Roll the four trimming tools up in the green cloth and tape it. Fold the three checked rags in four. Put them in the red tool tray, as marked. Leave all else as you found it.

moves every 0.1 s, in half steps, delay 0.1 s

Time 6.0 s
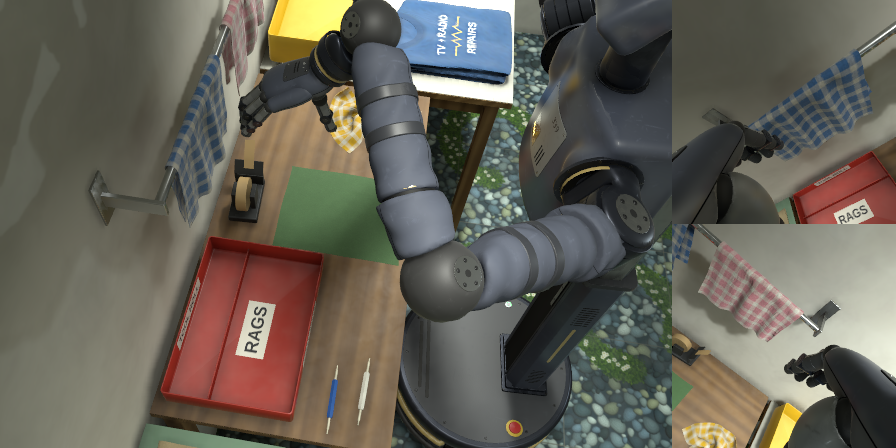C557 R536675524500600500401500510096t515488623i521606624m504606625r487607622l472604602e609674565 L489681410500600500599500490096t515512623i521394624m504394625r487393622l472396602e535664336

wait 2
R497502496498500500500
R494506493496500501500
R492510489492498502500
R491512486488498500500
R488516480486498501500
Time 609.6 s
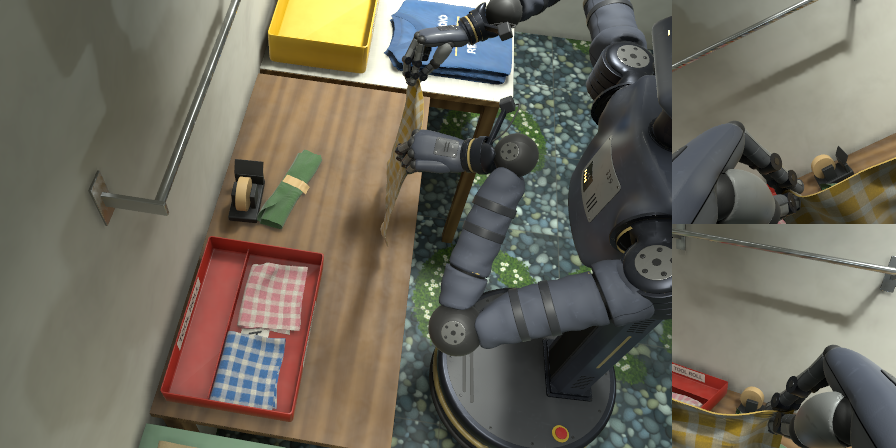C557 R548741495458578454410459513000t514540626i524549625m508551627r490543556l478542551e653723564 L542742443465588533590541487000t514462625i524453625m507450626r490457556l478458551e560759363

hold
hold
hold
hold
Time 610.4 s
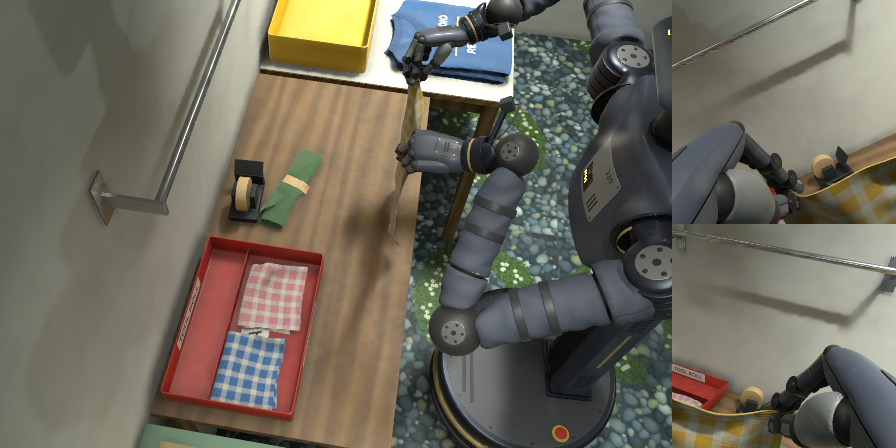C557 R548741495458578454410459513000t514540626i524549625m508551627r490543556l478542551e653723564 L542742443465588533590541487000t514462625i524453625m507450626r490457556l478458551e560759363

hold
hold
hold
hold
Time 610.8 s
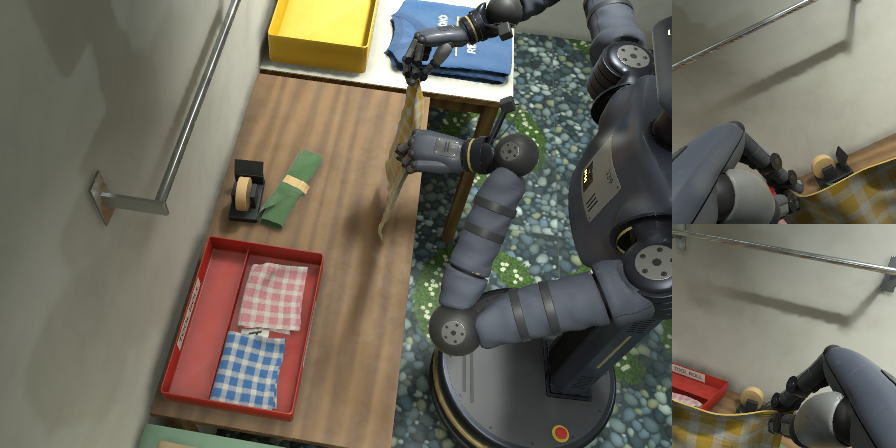C557 R548741495458578454410459513000t514540626i524549625m508551627r490543556l478542551e653723564 L542742443465588533590541487000t514462625i524453625m507450626r490457556l478458551e560759363

hold
hold
hold
hold
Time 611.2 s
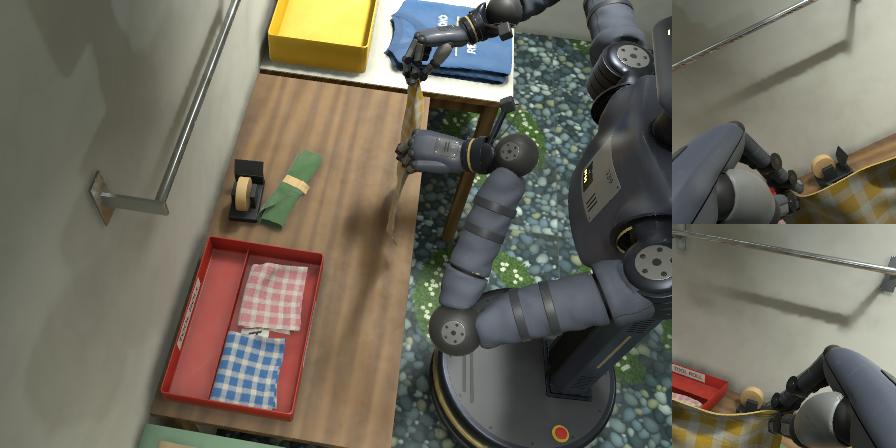C557 R548741495458578454410459513000t514540626i524549625m508551627r490543556l478542551e653723564 L542742443465588533590541487000t514462625i524453625m507450626r490457556l478458551e560759363

hold
hold
hold
hold
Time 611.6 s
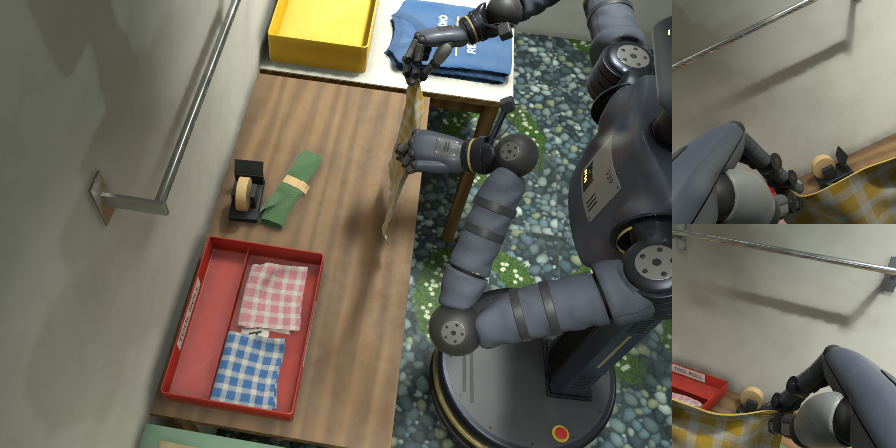C557 R548741495458578454410459513000t514540626i524549625m508551627r490543556l478542551e653723564 L542742443465588533590541487000t514462625i524453625m507450626r490457556l478458551e560759363

hold
hold
hold
hold
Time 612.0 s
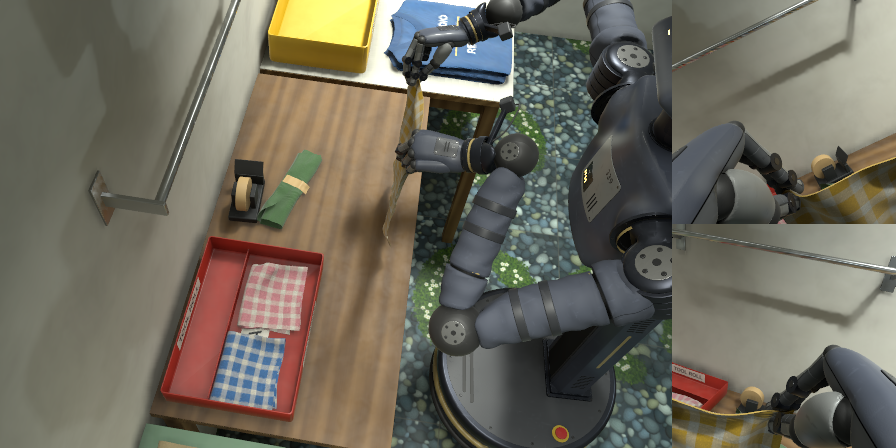C557 R548741495458578454410459513000t514540626i524549625m508551627r490543556l478542551e653723564 L542742443465588533590541487000t514462625i524453625m507450626r490457556l478458551e560759363

hold
hold
hold
hold
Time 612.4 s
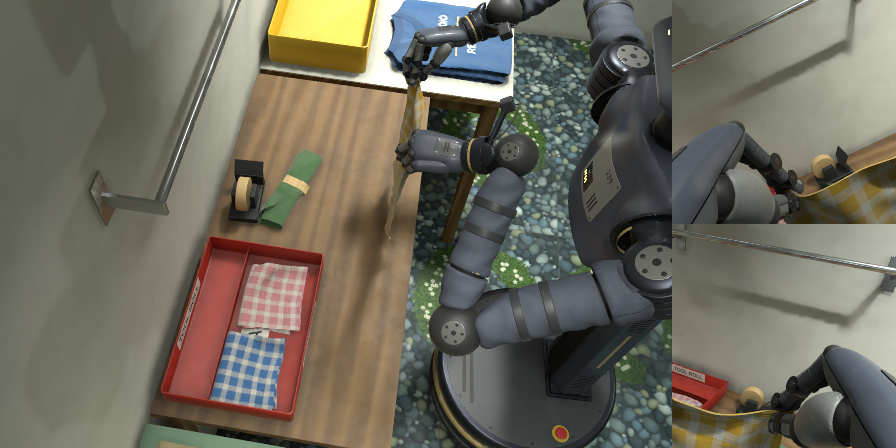C557 R548741495458578454410459513000t514540626i524549625m508551627r490543556l478542551e653723564 L542742443465588533590541487000t514462625i524453625m507450626r490457556l478458551e560759363

hold
hold
hold
hold
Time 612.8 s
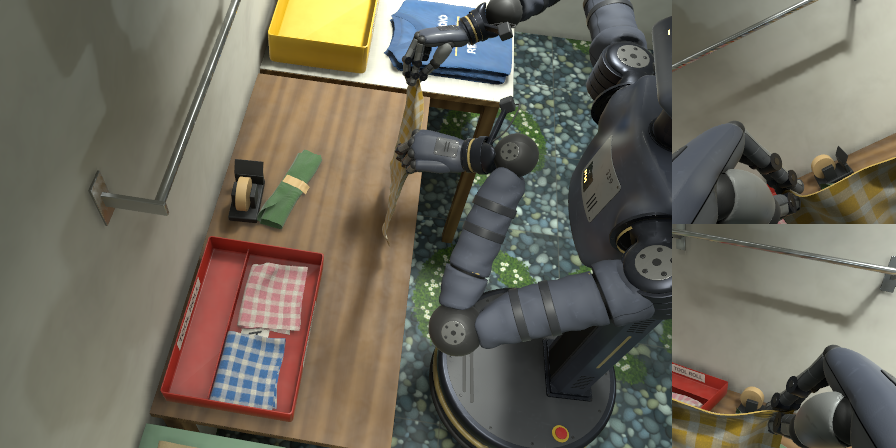C557 R548741495458578454410459513000t514540626i524549625m508551627r490543556l478542551e653723564 L542742443465588533590541487000t514462625i524453625m507450626r490457556l478458551e560759363

hold
hold
hold
hold
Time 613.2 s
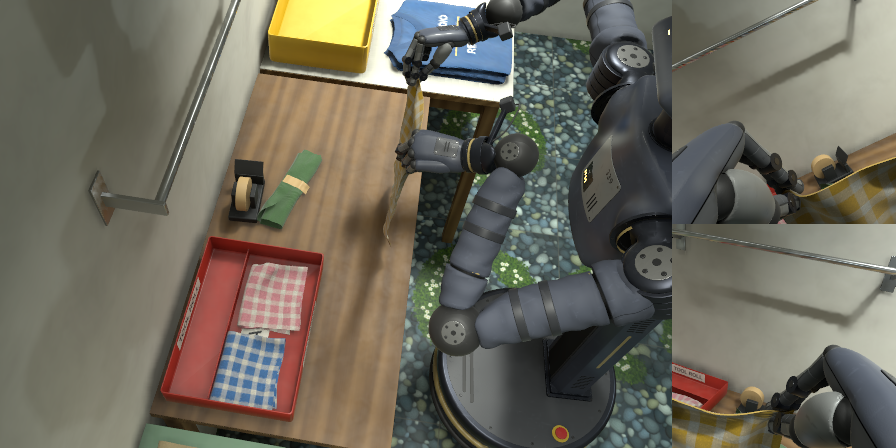C557 R548741495458578454410459513000t514540626i524549625m508551627r490543556l478542551e653723564 L542742443465588533590541487000t514462625i524453625m507450626r490457556l478458551e560759363

hold
hold
hold
hold
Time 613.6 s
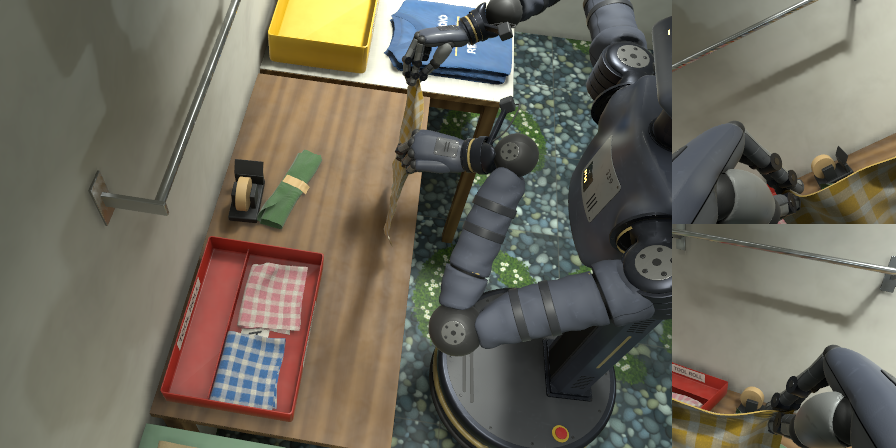C557 R548741495458578454410459513000t514540626i524549625m508551627r490543556l478542551e653723564 L542742443465588533590541487000t514462625i524453625m507450626r490457556l478458551e560759363

hold
hold
hold
hold
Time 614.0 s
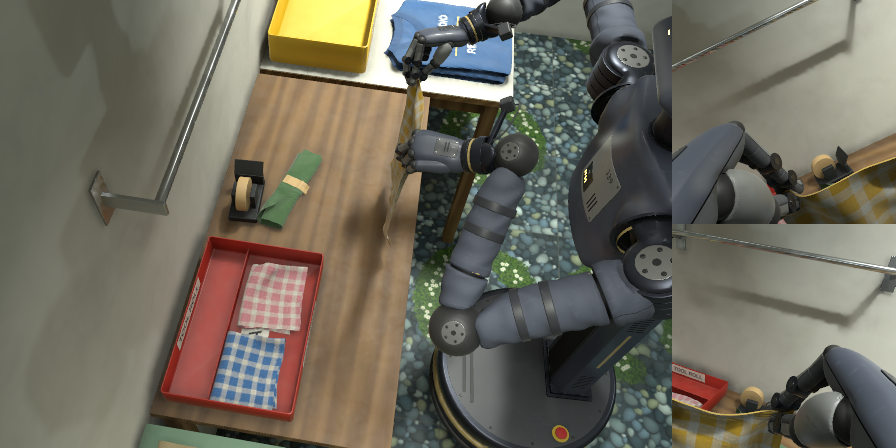C557 R548741495458578454410459513000t514540626i524549625m508551627r490543556l478542551e653723564 L542742443465588533590541487000t514462625i524453625m507450626r490457556l478458551e560759363

hold
hold
hold
hold
R500506500 L500506500
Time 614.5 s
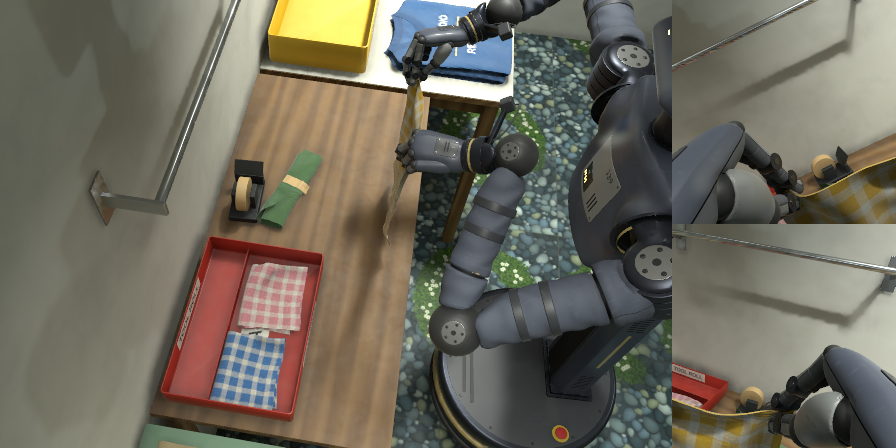C557 R548741495458578454410459513000t514540626i524549625m508551627r490543556l478542551e653723564 L542742443465588533590541487000t514462625i524453625m507450626r490457556l478458551e560759363

R502514502500500502500 L500512498500500502500
R503524504501500504500 L500524498501500504500
R503534504501500506500 L500534498503500505500
R503540504503502505500 L500542498503500505500
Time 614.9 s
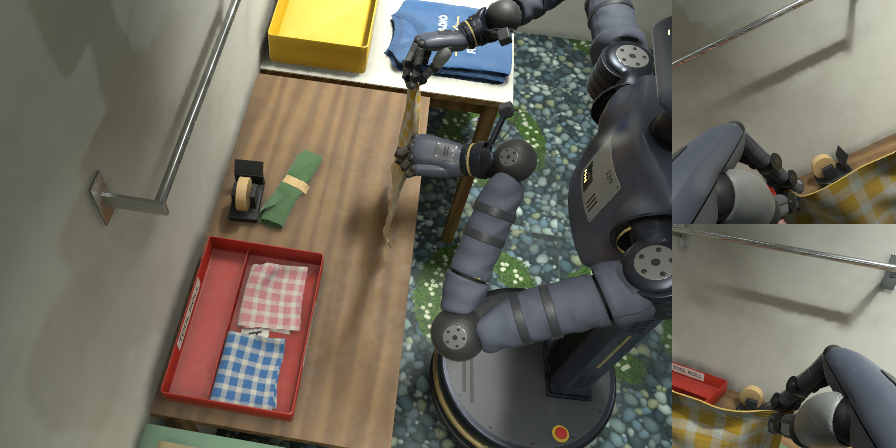C557 R548745496457578454410457513000t514540626i524549625m508551627r490543556l478542551e654723564 L542745443463587533590543487000t514462625i524453625m507450626r490457556l478458551e561760362

R502542502504502507500 L498542498502500508500
R494538501502500510500 L489538498502500510500
R486534503502500510500 L482532500502502510500
R472530504502500510500 L470530502502500510500
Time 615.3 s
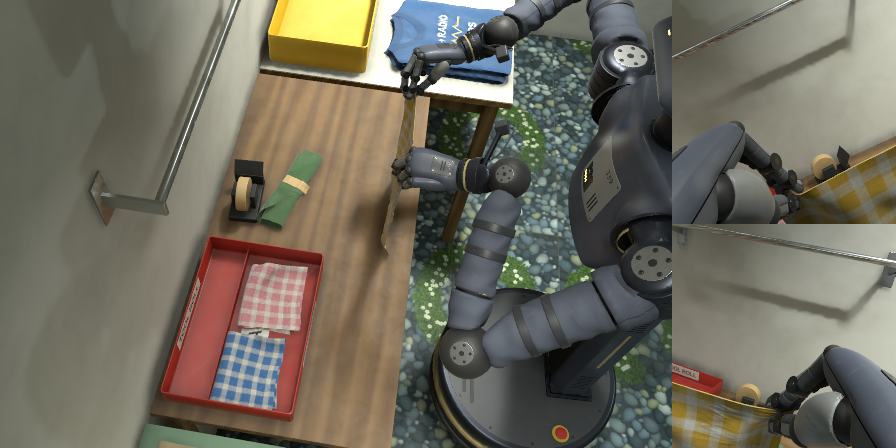C557 R547754496451575456414451513000t514540626i524549625m508551627r490543556l478542551e655724564 L540754443458584535586549488000t514462625i524453625m507450626r490457556l478458551e567767354

R460526504502500510500 L460528504502500510500e511508473
R456526505502500510500 L458526505502500512500e511506475
R460526504502500512500 L460526504502500512500e512506477
R464526503502500512500 L464526503502500510500
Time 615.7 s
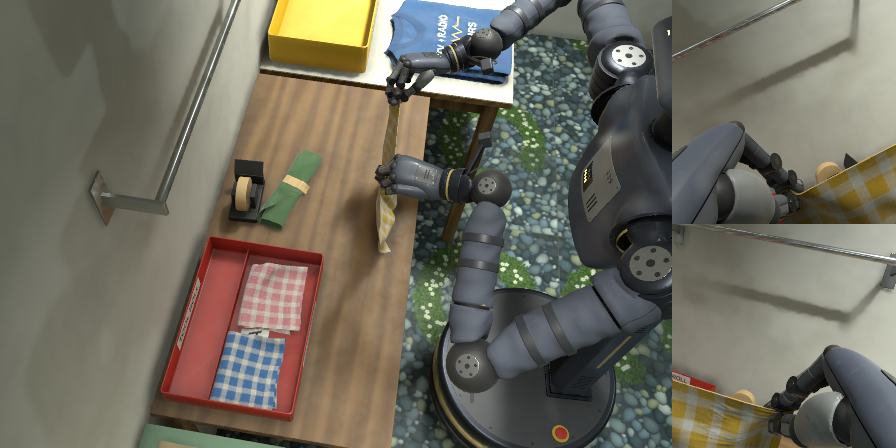C557 R540759497447573457417446512000t514540626i524549625m508551627r490543556l478542551e648725565 L532759444452580536583555489000t514462625i524453625m507450626r490457556l478458551e568769351

R464526503502500510500 L466528503502500510500
R464528503502500510500 L466528503502500510500
R464530503502500510500 L464530503502500508500
R466530503502500508500 L466532503502500508500
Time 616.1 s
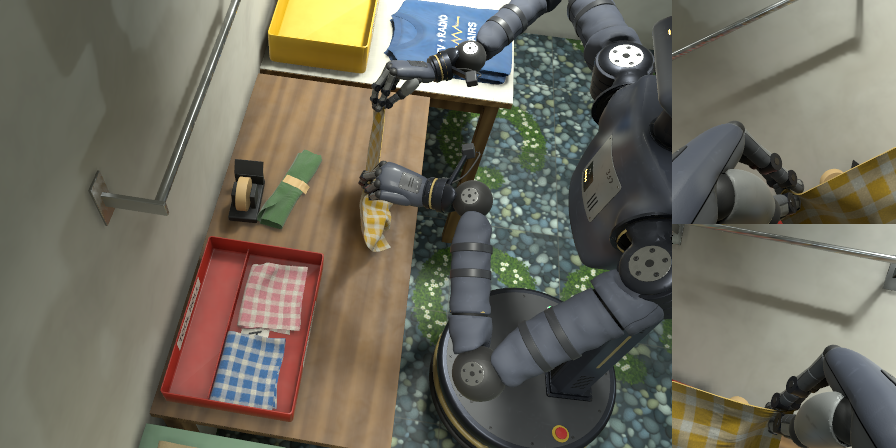C557 R532765498441569458421440511000t514539626i524549625m508551627r490543556l478542551e641728564 L524765445447576537579561489000t514462625i524453625m507450626r490457556l478458551e571771348

R468530504501502506500 L466532503501500506500
R468532504499502506500 L468532503501500506500
R468532503499500506500 L468532503
R468534503501500504500 L468534503501500504500e504504497
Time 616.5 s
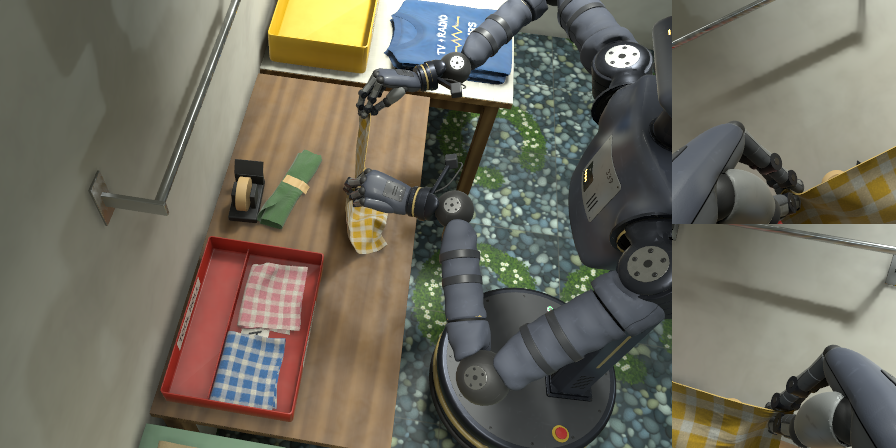C557 R524772499438566458424436511000t514539626i524549625m508551627r490543556l478542551e634732563 L517772445443573537576564490000t514462625i524453625m507450626r490457556l478458551e573773347

R468534504501500504500e467518490 L468532503501500506500
R470536504501500504500 L470534502
R472534502501500504500 L472536504501500504500
R472536502 L472536504
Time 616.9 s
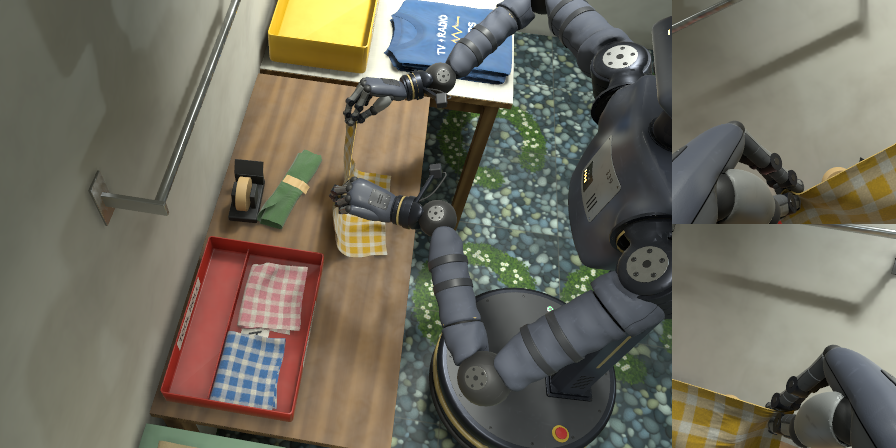C557 R518779499436565458426434510000t514539626i524549625m508551627r490543556l478542551e627736561 L510779446441572538574566490000t514462625i524453625m507450626r490457556l478458551e574775347

R472536504 L472536504
R472538504 L472534502
R474536503 L474536501
R478534502 L478534502e500504508
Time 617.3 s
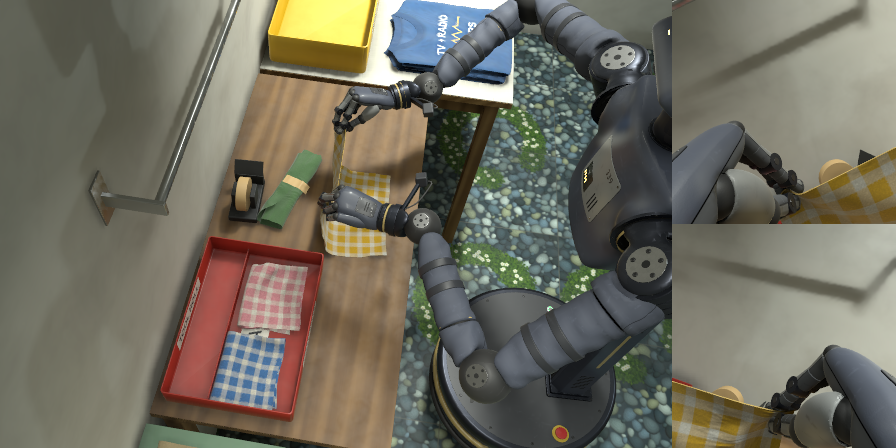C557 R511787500436564458426433511000t514539626i524549625m508551627r490543556l478542551e622742559 L504787447441571538574567490000t514462625i524453625m507450626r490457556l478458551e576777349

R480530502 L482530502
R486522501 L486520501
R492512502 L492514502
hold
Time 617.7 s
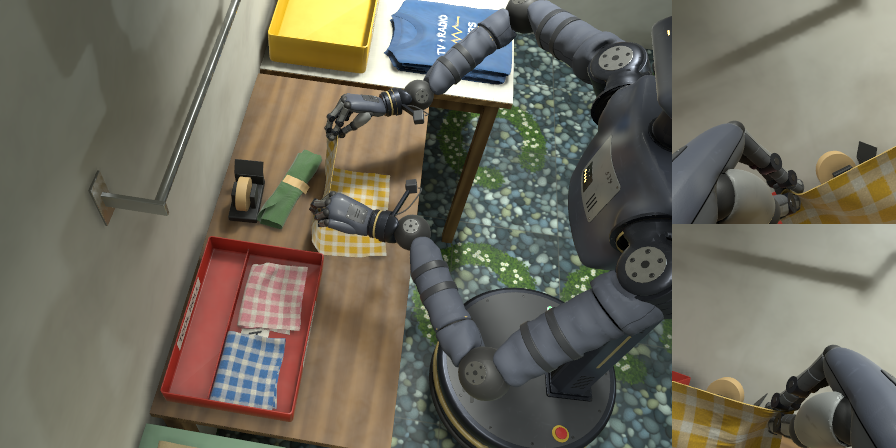C557 R508793500436564458426433511000t514539626i524549625m508551627r490543556l478542551e618746556 L500793447441571538574567490000t514462625i524453625m507450626r490457556l478458551e576778350

hold
hold
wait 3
R504502499 L504502499
R508504498e500494502 L510504498
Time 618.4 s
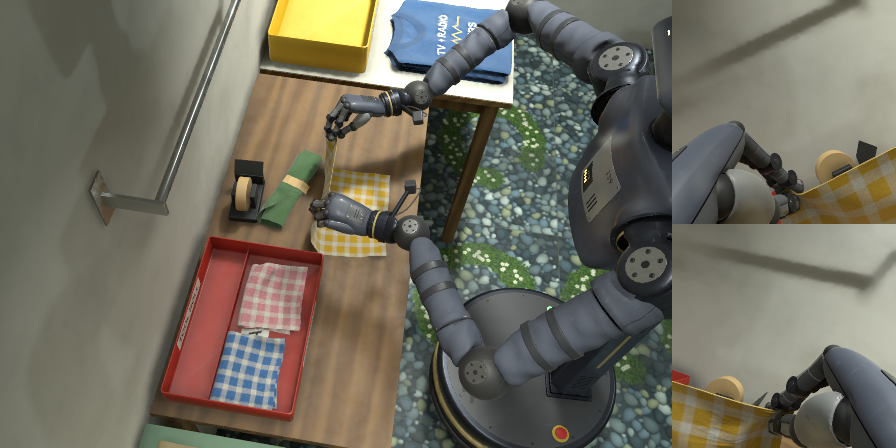C557 R508793500436564458426433511000t514539626i524549625m508551627r490543556l478542551e618747556 L500793447441571538574567490000t514462625i524453625m507450626r490457556l478458551e576778351

R516510499502500502500 L520510498
R524512497 L528514496502502502500
R532518497502500502500 L534520497503502504500
R534520495503500504500 L536520497
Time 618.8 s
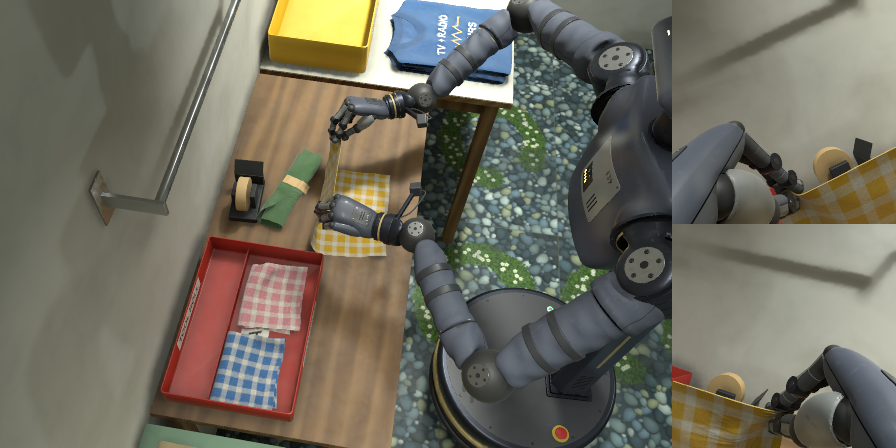C557 R512796500435564459427433510000t514539626i524549625m508551627r490543556l478542551e620747557 L505796447440570539573568490000t514462625i524453625m507450626r490457556l478458551e580781349

R534522495503500504500 L538524496502500502500e522516489
R534524495503500504500 L536526495502500502500
R532526497 L536526495503500504500
R532528497502500502500 L534526495
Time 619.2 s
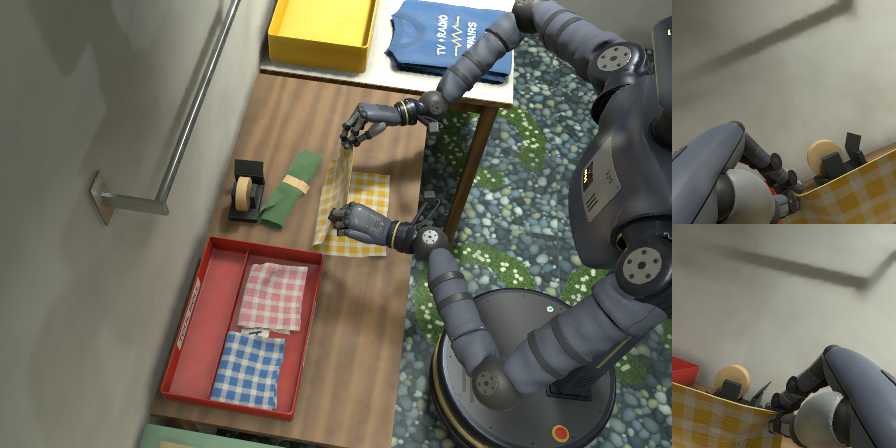C557 R519800499434564461428431509000t514539626i524549625m508551627r490543556l478542551e623748557 L512800446439569540572569491000t514462625i524453625m507450626r490457556l478458551e585785347

R532528496 L534528497500500502500
R530530496500500502500 L532530497500500502500
R530532496500500502500 L532532497500500502500
R530532496500500502500 L532532496502500502500e521512494
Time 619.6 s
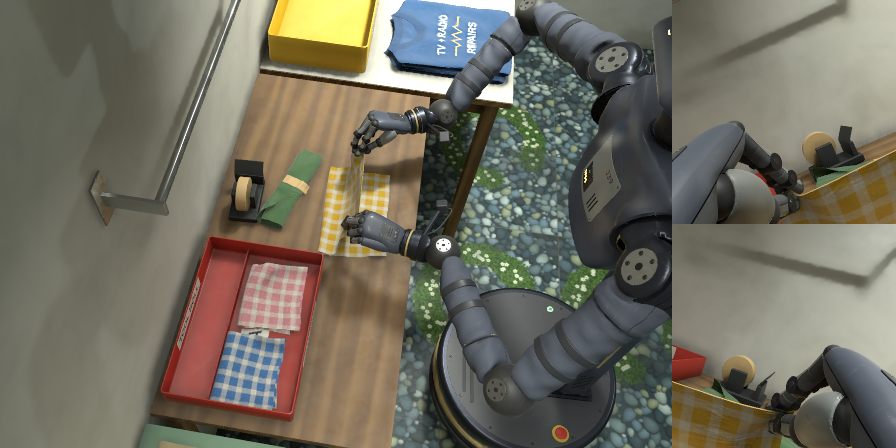C557 R524806499433563461429430508000t514539626i524549625m508551627r490543556l478542551e625750557 L519806445438567540571570492000t514462625i524453625m507450626r490457556l478458551e589788346

R528532496501498504500 L532532496
R528534496 L530534496500500502500
R528532496502500502500e499510496 L530534498501500504500
R528532498 L530534498
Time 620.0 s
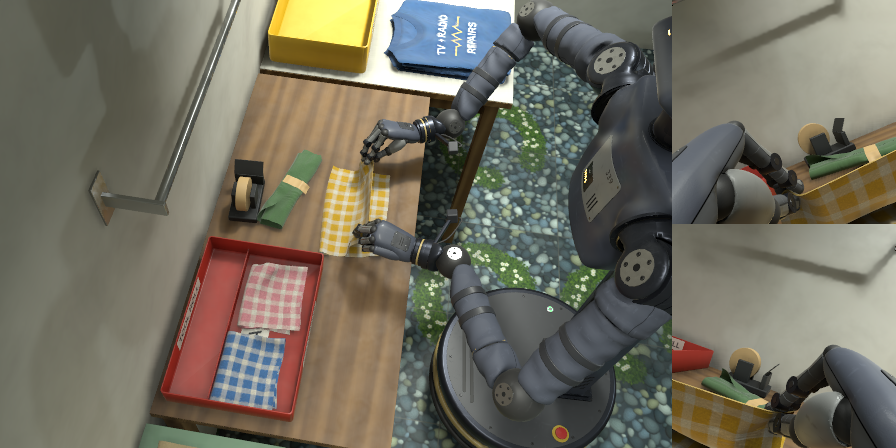C557 R531813498432562461431428507000t514539626i524549625m508551627r490543556l478542551e627753557 L525813444437566541570571492000t514462625i524453625m507450626r490457556l478458551e594791345

R528530498500502502500 L530532496500500502500
R528532496500502502500 L530530496500500502500
R526530497502500502500 L528530496
R522526498502500502500 L524526497500500502500
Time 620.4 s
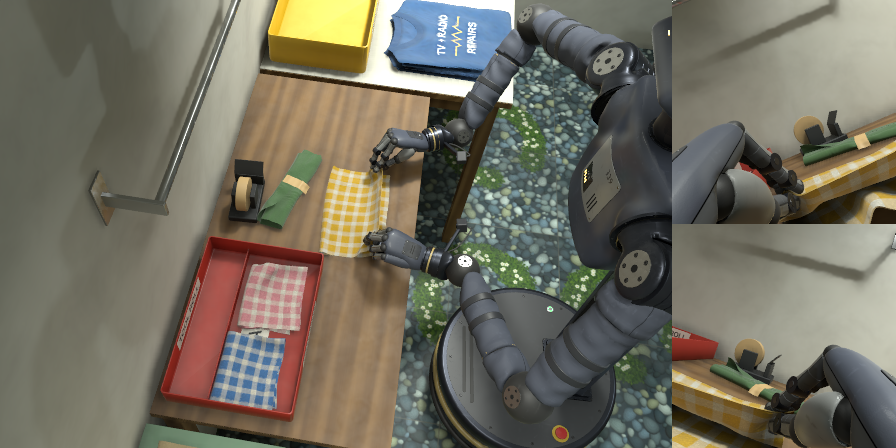C557 R537819497431562462431428508000t514539626i524549625m508551627r490543556l478542551e627755556 L532819444436565541569572493000t514462625i524453625m507450626r490457556l478458551e599794345

R516518499 L516518499
R510512498 L510510498
L504504499
hold
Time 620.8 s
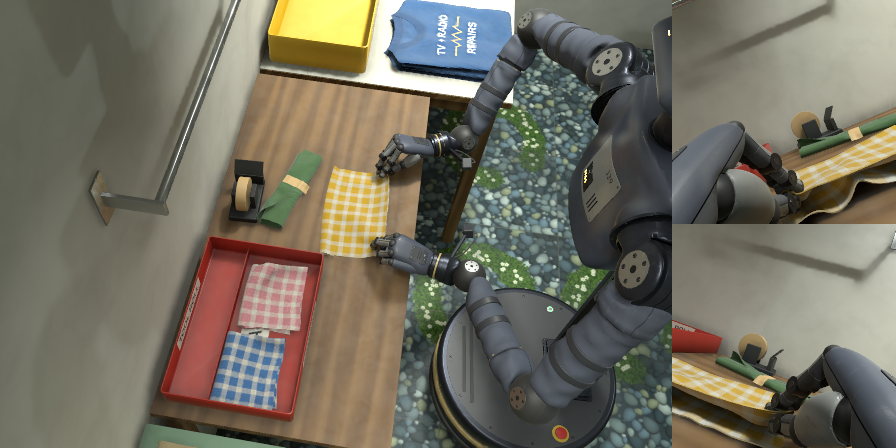C557 R540824497430562463432427507000t514539626i524549625m508551627r490543556l478542551e628757555 L535823443435564541568573493000t514462625i524453625m507450626r490457556l478458551e602795345

L500500500
hold
Lt502484495
R500498500t502513496i498497499m498494496r500499502l500499501 L498498500t502488496i498502499m498505497r500501502l500501501
R498496500t502507498i499501500m498498498r500497506l501499502 L498496500t501493498i499498500m499500498r500501504l501503503
R496496499t502496499i500510501m499507499r500498508l501498507 L496494501t501503499i500489501m499491499r500504507l501502507
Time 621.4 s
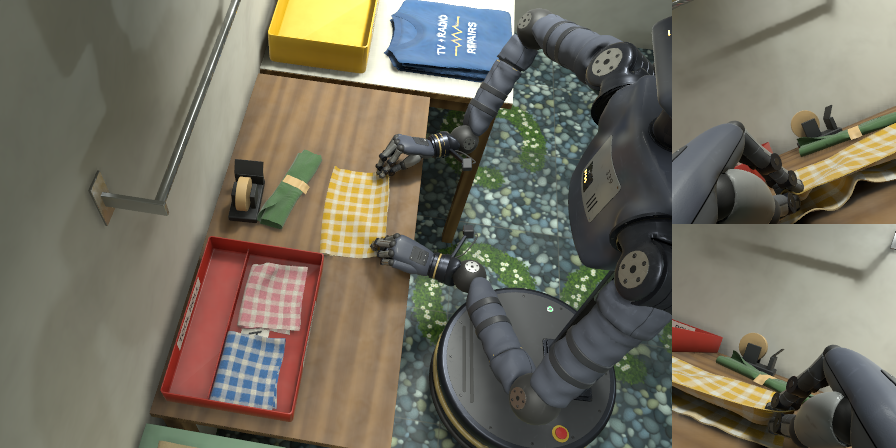C557 R540824497430562463432427507000t513539626i524549625m507552627r490542558l478541552e628757555 L535823444435564541568573493000t513462625i523452625m506449626r490458558l478460552e602795345

R496496499t502501498i500504500m499501498r500499507 Lt502498499i501492501m500496499r500502507
R498496498t502492498i500509498m500509499 L498496498t502507499i500485500m500490500r500501505l500500504e492494500
R498494500t500498499i500503499m500502499r500500502l500500502 L498496500t501503500i500494499m500497500r500500502
R496496501t500491500i500510500m500509500r500499501 L496494501t500508500i500493499m500493500r500500502l500500501
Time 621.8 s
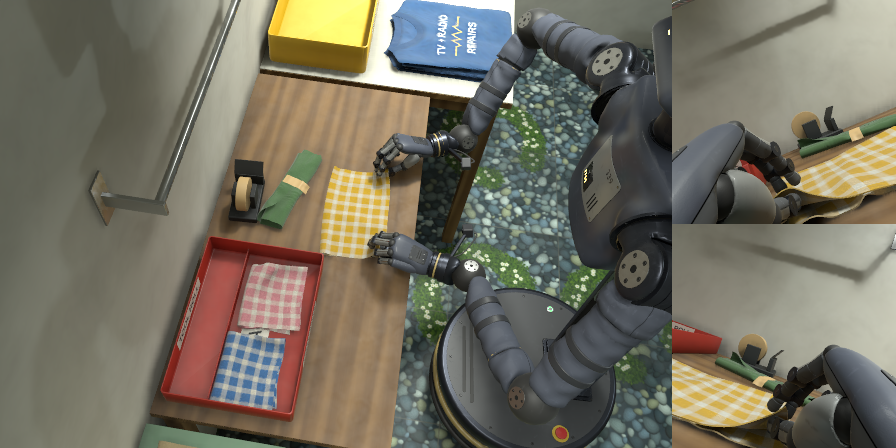C557 R539823497430562463432427507008t516535624i523558625m506559625r490541565l479540558e628757555 L535823443435564541568573493012t515466624i524439625m506440625r490460565l478461559e601794345

R496496501t499495501i500506501m500504501 L496496501t500504500i500498500
R498496498t500492500i500508500m500507500l500499501 L496494501t500506500i500495500m500494500
R498496498500502502500i500504500m500504500 Lt500504500
Rt500497500 Li500497500
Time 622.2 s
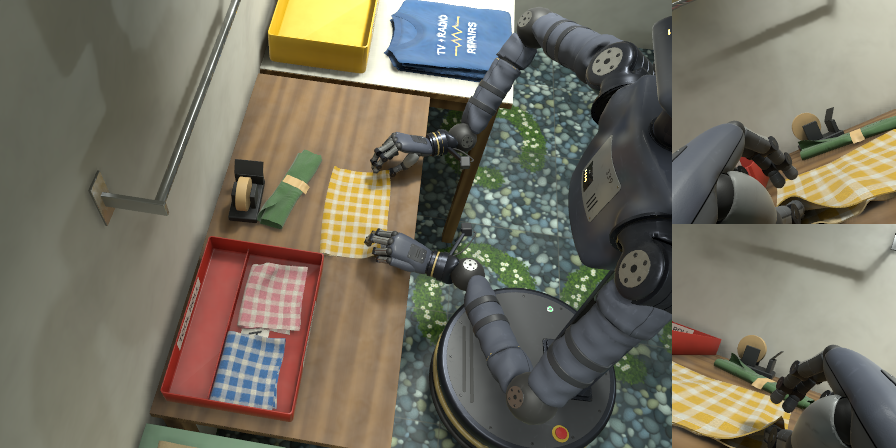C557 R539822497430561463432427507021t515529624i524565625m506565625r490540566l479539559e628757555 L534822444435564541568573493021t515471624i524435625m506435625r490460566l478461559e601794345

R500500500500500500500 L500498498m500499500
hold
hold
hold
R506498499 L504500499
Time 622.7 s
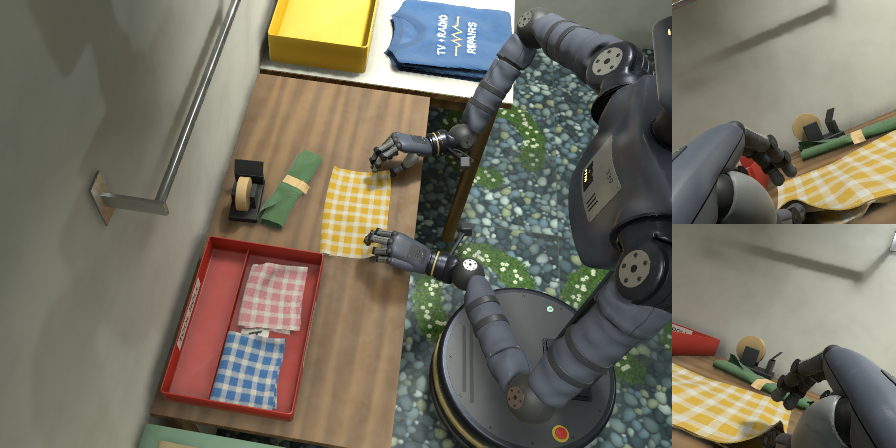C557 R538822497430561464432427507025t515527624i524566625m506566625r490540566l479539560e628757555 L534821444435564541568573493025t515473624i524433625m506433625r490460566l478461559e601794344

R514498499 L512500498
R527498501 L524498495
R535496501t500499500i500502500m500502500 L535494493t500502500i500499500m500499500
R537488501501498494500 L543488489
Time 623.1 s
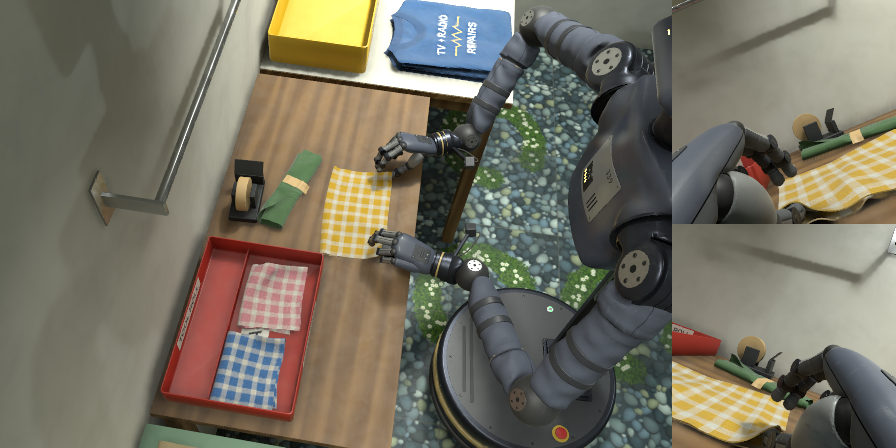C557 R543821497430561464432427507025t515527624i524567625m506567625r490540566l479539560e630756556 L538821443435564541568573493025t515473624i524433625m506433625r490460566l478461559e603795343

R535480503504496489500t500497500i500503500m500503500 L546484486500504502500t500503500i500497500m500497500
R529470502507496484500 L546480486502506502500e512492469
R523462503508496480500t500497500i500503500m500503500 L544478485502508502500t500504500i500496500m500496500
R511462502510492478500t500498500 L540480488503506504500t500503500
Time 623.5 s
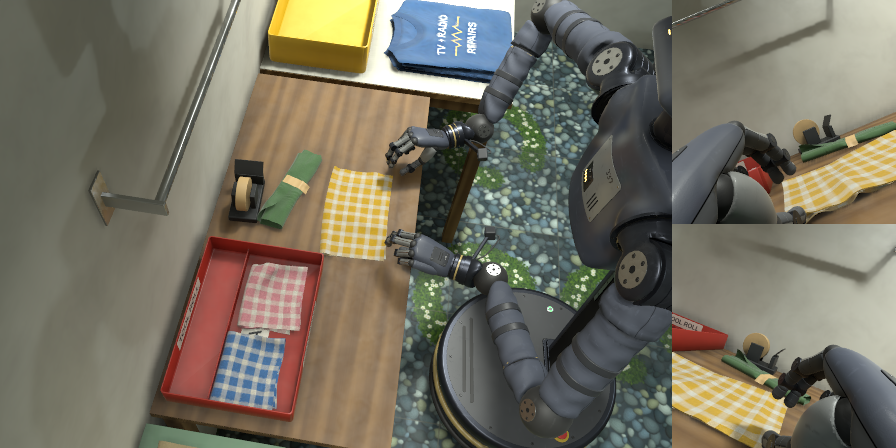C557 R549817498437569465426433503031t515524624i524570625m506570625r490540566l479539560e635750559 L547817440436563544567574491031t515476624i524430625m506430625r490460566l478461559e606794339

R500468500512486479500t500497500i500502500m500502500 L540488494503504505500t500503500i500497500m500497500
R487474495514482479500t500498500 L536494499504504507500m500498500
R476476495516482478500t500498500i500502500m500502500 L533496499502502508500t500503500i500497500m500497500
R467478490516480478500 L531498500502502508500
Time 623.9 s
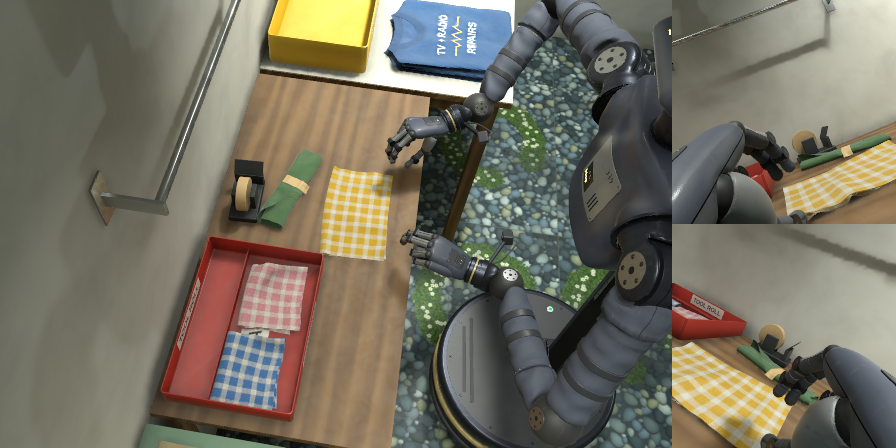C557 R549811497452581466416446489036t515521624i524572625m506572625r490540566l479539560e639741563 L555815439435559547563577491037t515479624i524427625m506427625r490460566l478461559e609794334

R463480487514480479500t500498500i500502500m500502500 L529498502502502508500t500503500i500497500m500497500
R462484483514480481500 L527500503502500508500
R462486483514480481500t500498500i500502500m500502500 L526500505502500508500t500503500i500498500m500498500
R462490483514480481500i500501500 L526500505500502508500i500498500m500498500
